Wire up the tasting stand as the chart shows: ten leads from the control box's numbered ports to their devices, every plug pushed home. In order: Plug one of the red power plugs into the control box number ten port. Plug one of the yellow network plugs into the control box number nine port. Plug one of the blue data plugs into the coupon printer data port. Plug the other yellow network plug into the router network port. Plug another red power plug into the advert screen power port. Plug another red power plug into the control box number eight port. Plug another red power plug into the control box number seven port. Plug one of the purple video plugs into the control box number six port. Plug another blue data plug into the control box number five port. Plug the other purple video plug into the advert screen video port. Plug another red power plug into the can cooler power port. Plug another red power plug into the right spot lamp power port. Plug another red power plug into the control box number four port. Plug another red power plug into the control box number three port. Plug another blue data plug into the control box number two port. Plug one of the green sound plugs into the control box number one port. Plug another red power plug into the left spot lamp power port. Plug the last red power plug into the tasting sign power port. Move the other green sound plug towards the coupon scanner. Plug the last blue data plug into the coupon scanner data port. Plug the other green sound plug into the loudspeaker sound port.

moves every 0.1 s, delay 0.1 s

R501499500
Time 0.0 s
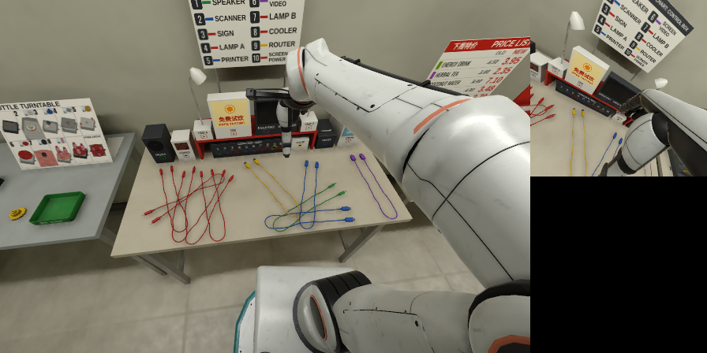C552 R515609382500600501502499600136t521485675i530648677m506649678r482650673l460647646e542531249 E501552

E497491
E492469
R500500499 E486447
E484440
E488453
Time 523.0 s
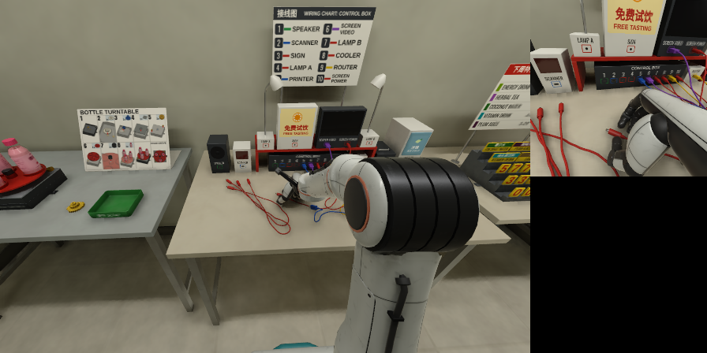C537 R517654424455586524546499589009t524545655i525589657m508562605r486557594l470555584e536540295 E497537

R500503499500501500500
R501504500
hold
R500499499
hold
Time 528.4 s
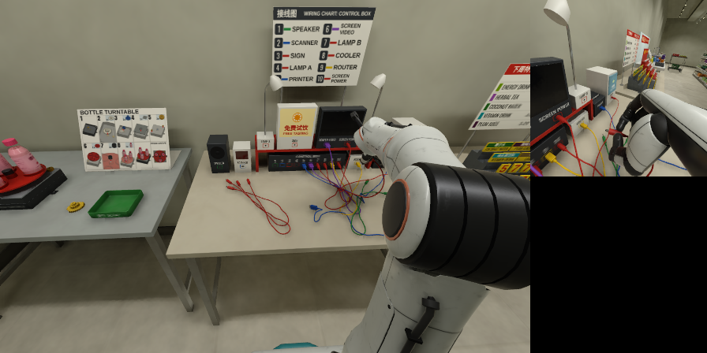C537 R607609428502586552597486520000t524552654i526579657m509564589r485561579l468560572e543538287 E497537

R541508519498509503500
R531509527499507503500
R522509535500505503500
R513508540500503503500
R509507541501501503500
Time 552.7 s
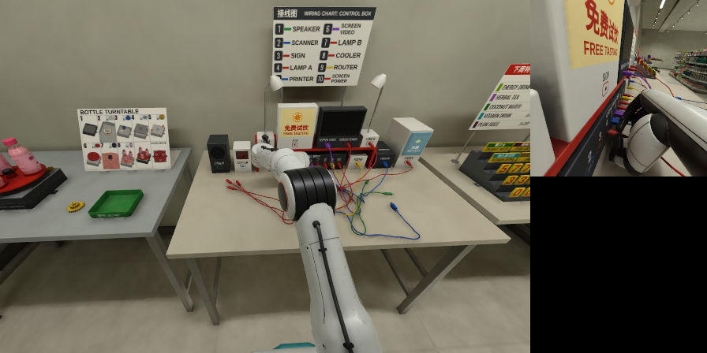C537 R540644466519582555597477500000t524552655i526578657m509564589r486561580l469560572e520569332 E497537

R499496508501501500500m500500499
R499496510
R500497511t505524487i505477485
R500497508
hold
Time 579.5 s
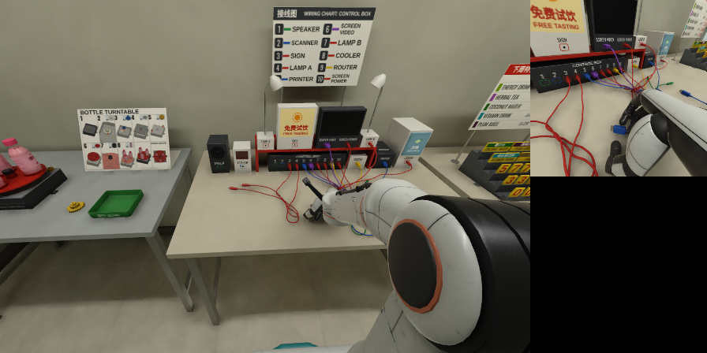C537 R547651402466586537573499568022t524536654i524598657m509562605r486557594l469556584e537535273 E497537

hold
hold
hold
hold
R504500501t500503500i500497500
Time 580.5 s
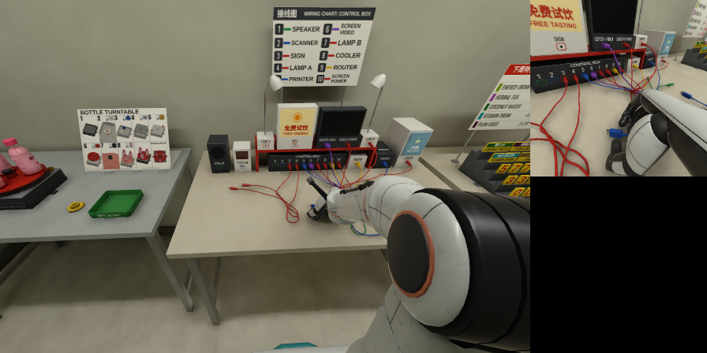C537 R551652403465586536572500570015t524541654i525592655m509562604r486557593l470556584e538535275 E497537

Rt500497502i499504502r500500502
Rl500500502
Rt500498501
hold
R500499499500500500500t500506500i500497500l500499500
Rt500507500i500495500
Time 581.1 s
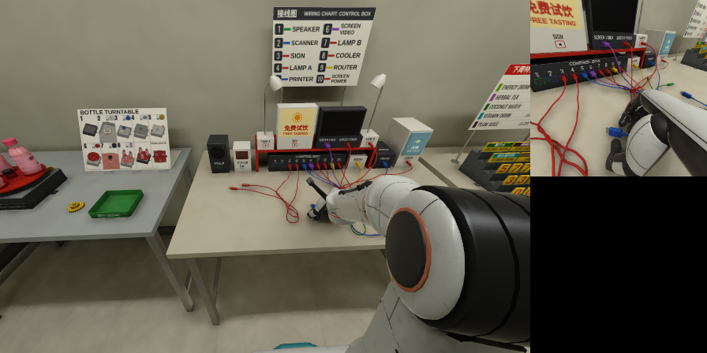C537 R551653403466587536572499569017t524539655i524594656m509562606r486557594l470556584e538535276 E497537

hold
R500500500i501495500l501500500
Ri501495500
Rt500501500i501495500
Rt500502500i500495500
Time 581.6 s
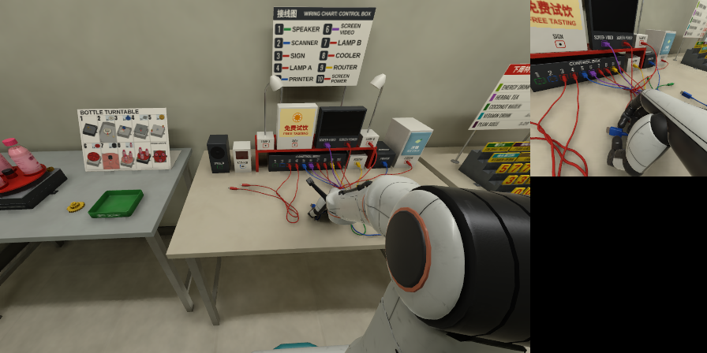C537 R551653403466587536572500569007t524546655i525587657m509562605r486557594l470555585e538535276 E497537

Rt500503500i500495500
Rt500504500i500495500
Rt500504500i501495500
Rt500504500i501494500
Rt500502498i500497498r500500499
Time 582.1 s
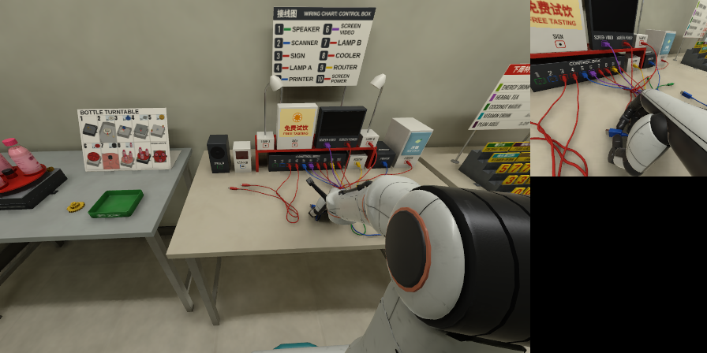C537 R551653403466587536572500569000t524550655i526581657m509562605r486557594l470555585e538535276 E497537

Rt501507496i501493496m500500496r500500496l500501497
Rt502512494i502489494m500499495l501500496
Rm500500495r500500496l501501496
Rm500500495r500500496l501501496
Rm500500495r500500496
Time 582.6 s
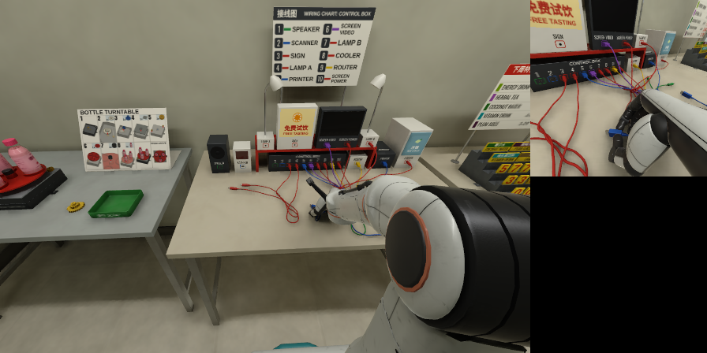C537 R551653403466587536572500569000t524551655i527577656m509561601r486557590l470556581e538535276 E497537

Rm500500496r500501496l500501497
Rm500500496r499501496l500501497
Rm500500496r499501496l500501497
Rm500500496r499501496l500501497
Rm500501497r500501497l500501497
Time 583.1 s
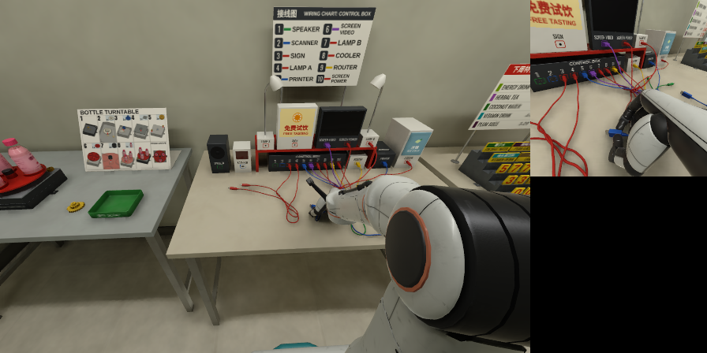C537 R551653403466587536572500569000t524551655i527577656m509562594r486558584l470558575e538535276 E497537

hold
Rm500502498r500502498
hold
hold
R500496501
R499494503
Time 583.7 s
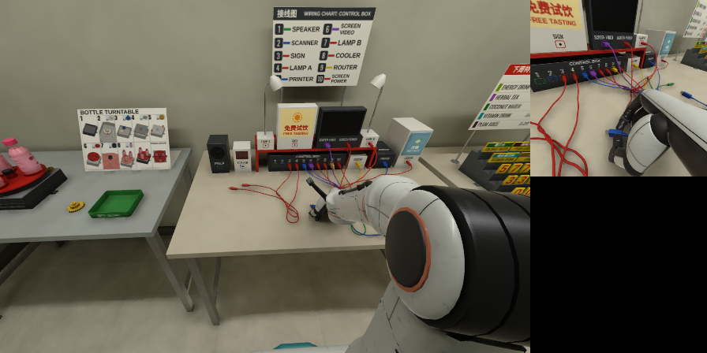C537 R551653403466587536572500569000t524551655i527577656m509564589r486560580l469559572e538535276 E497537

R499492503501500500500
R499493503
R499492503
R498492505500500501500
R496491511
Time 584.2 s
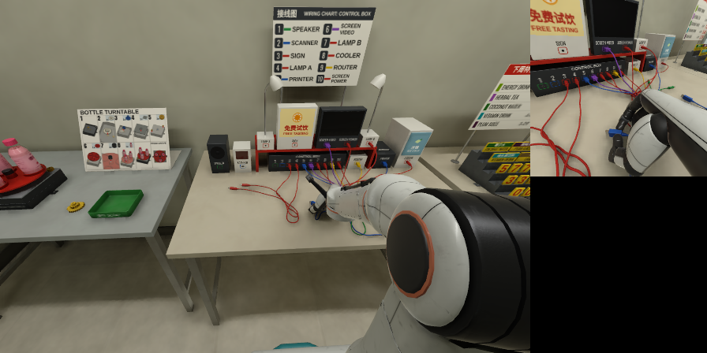C537 R550649405466586538572498569000t524551655i527577656m509564589r486560580l469559572e538535275 E497537

R494491517499501500500e500501509
R493491520499502500500
R490487523500503500500
R488480528500503500500
R489490524499503500500
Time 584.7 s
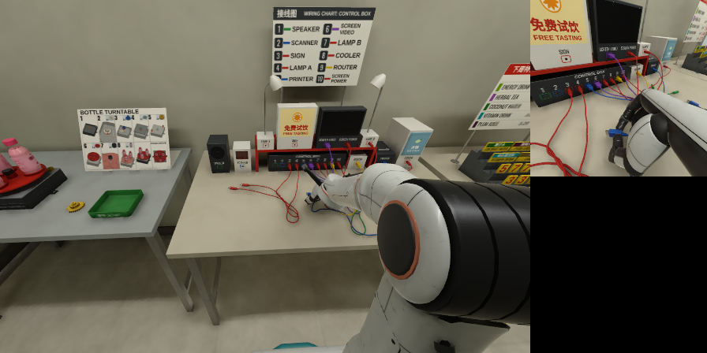C537 R547644415466586539574498567000t524551655i527577656m509564589r486560580l469559572e538536279 E497537

R495495522500503500500
R497496523501503500500
R498499523
R499498524501502500500
R499498524500503500500
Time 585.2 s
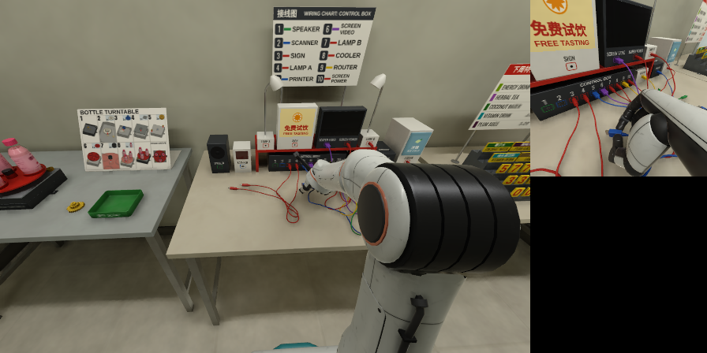C537 R544643426468586539577499564000t524551655i527577656m509564589r486560580l469559572e538538289 E497537

R498498523500504500500
R497499523501503500500
R498499522501503500500
R499499514
hold
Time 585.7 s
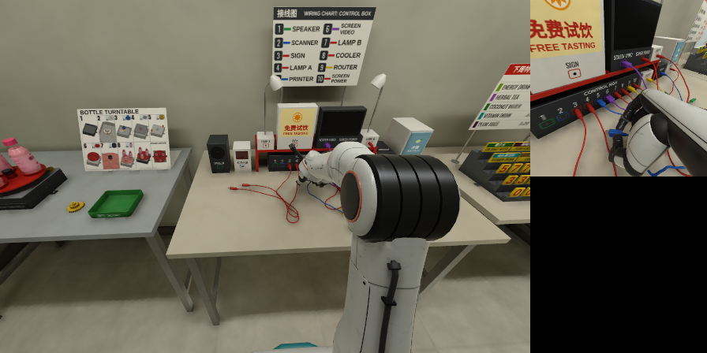C537 R543643441470586541580500559000t524551655i527577656m509564589r486560580l469559572e537542300 E497537

R500497500
hold
hold
hold
R501502495
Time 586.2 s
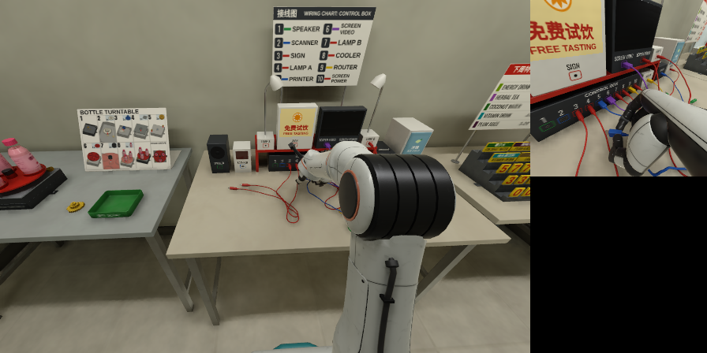C537 R543643441470586542581499559000t524551655i527577656m509564589r486560580l469559572e537543301 E497537

R502505492
R503507490501500500500
R503507491
R503506491
R503507491
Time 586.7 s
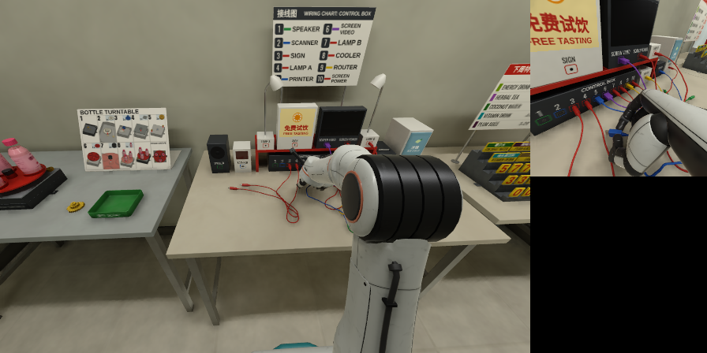C537 R544646438470586542580498559000t524551655i527577656m509564589r486560580l469559572e537542300 E497537

R503507491
R502508491
R502508492
R503508492
R502507495
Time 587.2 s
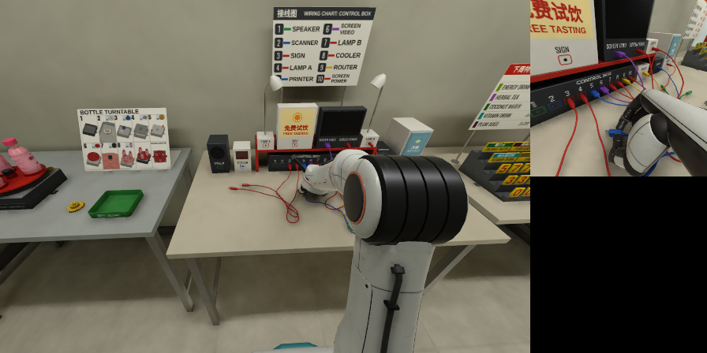C537 R545651434471586542580498559000t524551655i527577656m509564589r486560580l469559572e537541299 E497537

R501506497
R500504499
hold
hold
Rt501509496i501493496r500501499
R501500500t500503499i500497499
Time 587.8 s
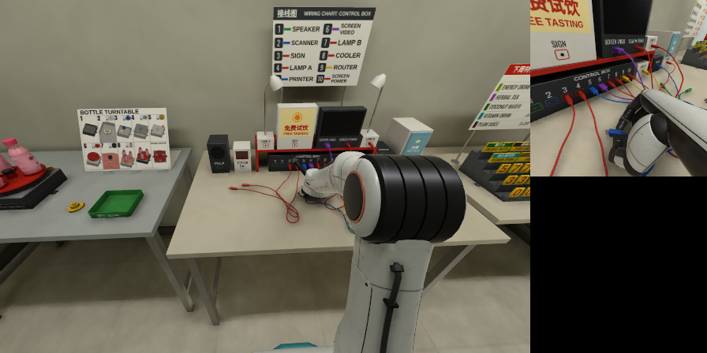C537 R546653433470586542580499559000t524551655i527577656m509564589r486560580l469559572e538542299 E497537

R502500501500501501500t500499500i500501500r500499500
R503499502t500499500r500499500
R504498502500500500500t500498500i500502500
R505498503t501498500i500502500
R505498503t501494500i499507500m500499502r500500502l500499502
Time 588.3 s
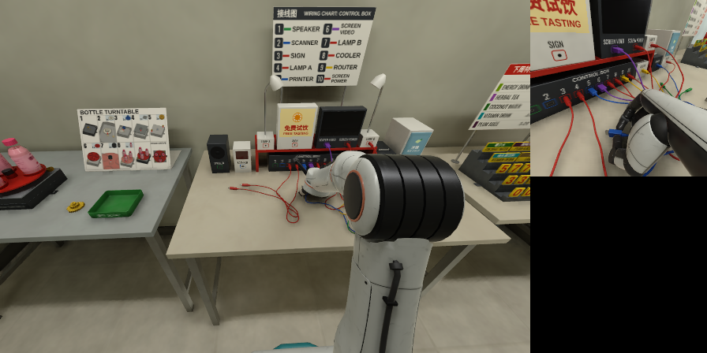C537 R547653434470586542581499559002t523549655i526579656m509564589r486560580l469559572e538542300 E497537

R505498502t500489500i498513500m500499508r500499502l501497504
R505497502i498512500m500497510r500498508l501498507
R505498503t500496499i499508500m500498510r500499506l501499505
R504499502m500500508r500499504l500499503
R502499500t500501500r500500503l500500502
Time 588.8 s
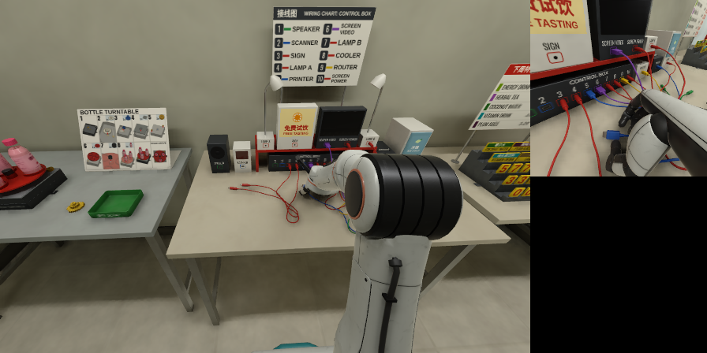C537 R549653436470586542581499559018t524538655i524593656m509561600r486558587l470556579e539543301 E497537

R499498499m500501503l500500502
R498498498m500500502r499500503l501500502
R498499497r499500503l501500502
Rr500500503l500500503
R500499499r500500503l500500502
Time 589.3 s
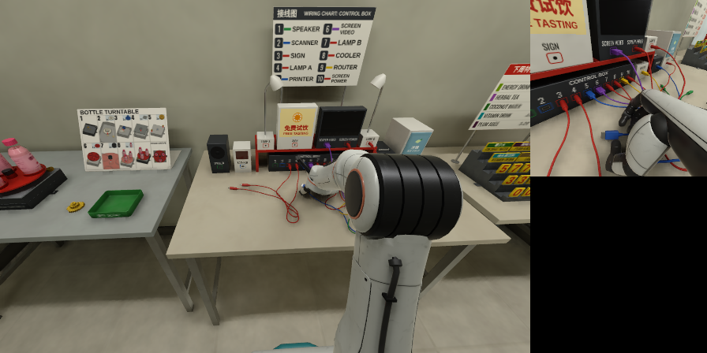C537 R549653435470586542581499559018t524539655i524595656m509561605r486557591l470556582e539543301 E497537

Rm499501500l501499502
R500498499
R500495499500497500500
R499492499500494500500
R499490498500493500500
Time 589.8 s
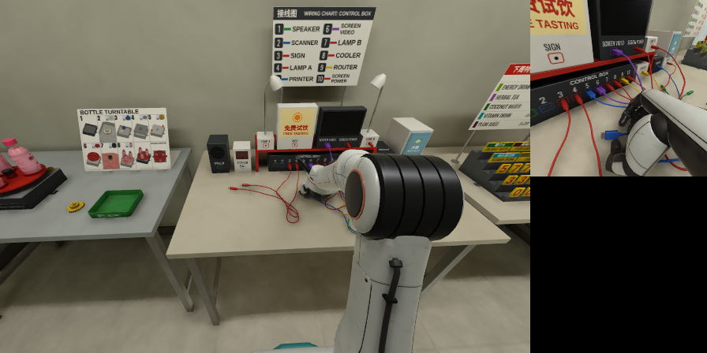C537 R549652435470586542581499559018t524539655i524595656m508562605r486557594l470555585e539542301 E497537

R499489498500493500500
R499492498500494500500
R498497498501495500500
R497499498501495500500
R497499497500495500500
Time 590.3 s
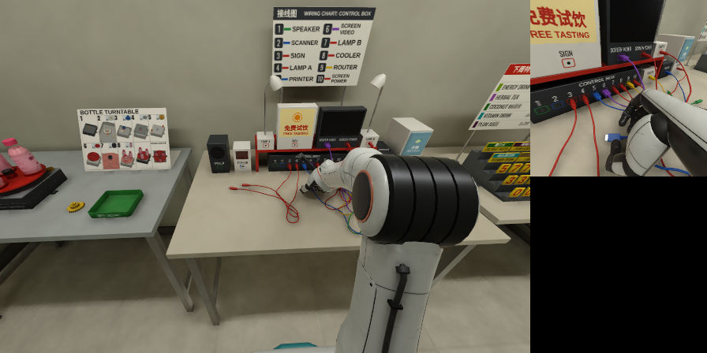C537 R548648434465586538572499569018t524539655i524595656m508562605r486557594l470555585e540541298 E497537

R497499497500496500500
R497499497500496500500
R498498498500495500500
R498499497500495501500
R497499497500495501500
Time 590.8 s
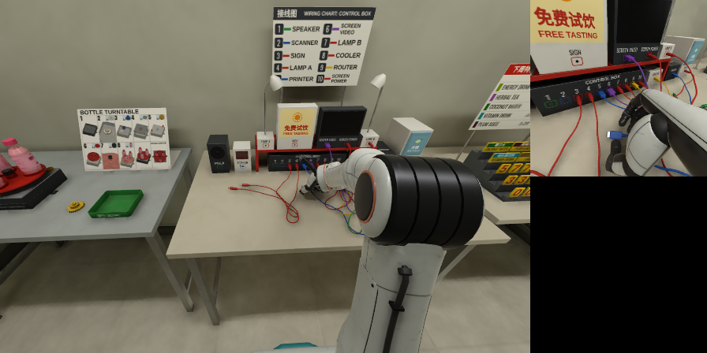C537 R546648433463586535567498575018t524539655i524595656m508562605r486557594l470555585e541541298 E497537

R496499498500495500500
R496498498500495500500
R497498497500495500500
R497498498501495501500
R498501499501496501500
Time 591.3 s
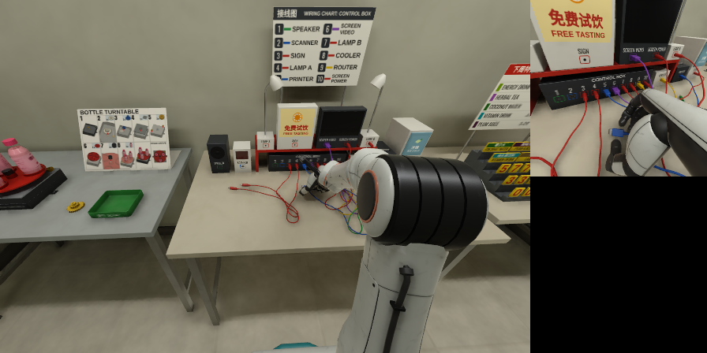C537 R544648432460586531560499580018t524539655i524595656m508562605r486557594l470555585e541541297 E497537

R500505500500497500500
R500506500
R501506500
hold
hold
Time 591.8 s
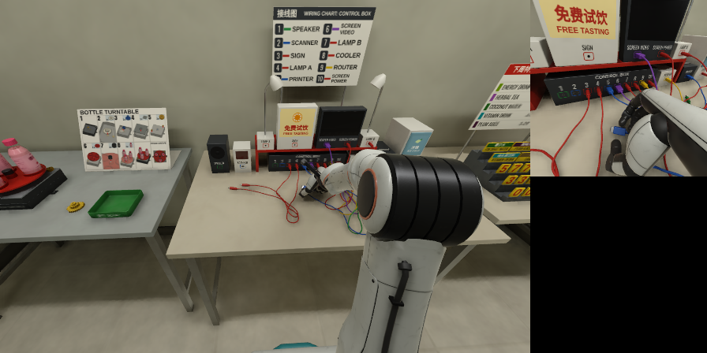C537 R543651432458586529556499583018t524539655i524595656m508562605r486557594l470555585e542542299 E497537

Rm501499500
hold
hold
hold
hold
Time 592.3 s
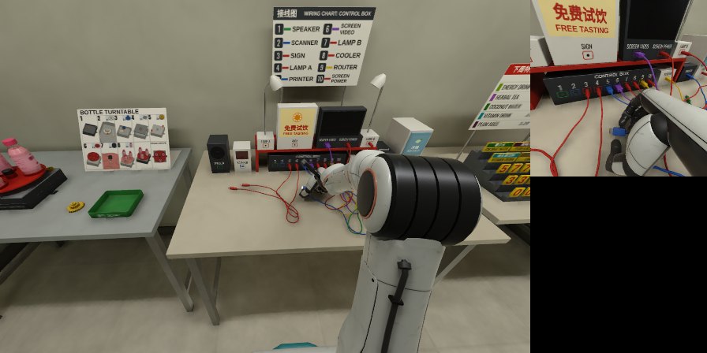C537 R543651432458586529556499583018t524539655i524595656m509561605r486557594l470555585e542542299 E497537

R499499498
hold
hold
hold
R500497500500499500500t500501500i500499500
